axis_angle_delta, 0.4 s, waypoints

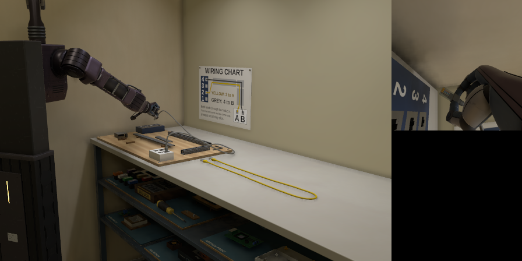R 718 -201 939, 57 -48 -67, 82 42 39, 3, tips 14 27 91, 15 47 92, 6 38 52, -8 36 46, -18 36 42. Base. Camera -1215 -1110 1287, 92 33 -20, 34 -94 0

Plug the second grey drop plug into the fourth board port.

position: -0.4 -0.3 0.2; rotation: -0.96 0.02 0.29 17.5; gripper: 0.0; thumb: 0.3 2.2 -1.3; index: 0.5 -2.0 -1.5; middle: 0.0 0.0 0.1; ring: 0.0 0.0 0.1; little: 0.0 0.0 0.1
base: 0.0 0.0 0.0
